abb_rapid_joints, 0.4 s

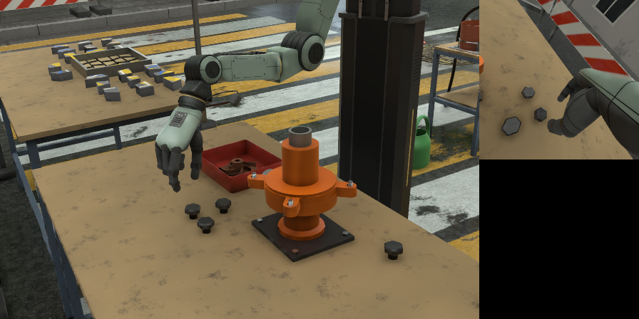R joints 7 23 76 11 -64 -18, 733 -30 880, 0 0 -100, 99 16 0, 30, tips 19 22 148, 20 90 150, 8 52 89, -13 49 79. Torso joints 734. Base. Camera 1483 853 1440, -66 -62 -41, -67 74 -5
MoveAbsJ [7.2,23.2,76.5,10.7,-63.8,-17.8], vmax, fine, tool0;
g_MoveTo 30.4;
Set_thumb [19.4,21.9,148.3];
Set_index [20.0,90.2,149.9];
Set_middle [7.9,52.5,89.3];
Set_ring [-13.3,48.8,79.3];
Set_torso [733.9];
Set_base [0.0,0.0,0.0];

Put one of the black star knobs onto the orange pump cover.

MoveAbsJ [6.1,22.6,72.9,10.0,-59.6,-16.9], vmax, fine, tool0;
g_MoveTo 30.5;
Set_thumb [19.5,21.7,148.2];
Set_index [19.9,90.4,149.9];
Set_middle [7.0,52.6,89.6];
Set_ring [-13.3,49.0,79.5];
